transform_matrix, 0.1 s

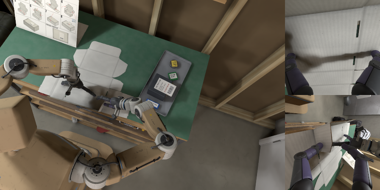R 380 -130 80, 0 82 -57, 1 57 82, 50, tips 0 -34 146, 0 33 146. L 423 45 -4, 0 -1 -100, 1 100 -1, 126, tips 0 102 126, 0 -103 128. Base. Camera 39 -371 1230, 37 3 -93, 32 -94 9
right matrix: -1.000 0.009 0.001 0.380 0.006 0.571 0.821 -0.130 0.006 0.821 -0.571 0.080; gripper: 0.050; thumb: 0.000 -0.034 0.146; index: 0.000 0.033 0.146
left matrix: -1.000 0.009 0.004 0.423 0.009 1.000 -0.007 0.045 -0.004 -0.007 -1.000 -0.004; gripper: 0.126; thumb: 0.000 0.102 0.126; index: 0.000 -0.103 0.128
base: 0.000 0.000 0.000

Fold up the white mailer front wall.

right matrix: -1.000 0.007 0.006 0.382 0.009 0.571 0.821 -0.103 0.002 0.821 -0.571 0.080; gripper: 0.049; thumb: 0.000 -0.032 0.146
left matrix: -1.000 0.011 -0.001 0.420 0.011 1.000 0.002 0.046 0.001 0.002 -1.000 -0.010; thumb: 0.000 0.100 0.127; index: 0.000 -0.097 0.133
